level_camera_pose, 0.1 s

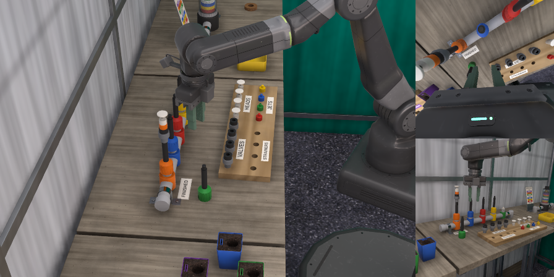R -42 877 1175, 0 100 0, 51 0 86, 30. Base. Camera 1063, -1 62 78, 100 1 0
R490719544500600500551500586030 B500500500

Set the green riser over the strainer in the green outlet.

R492724534500600500537500593030
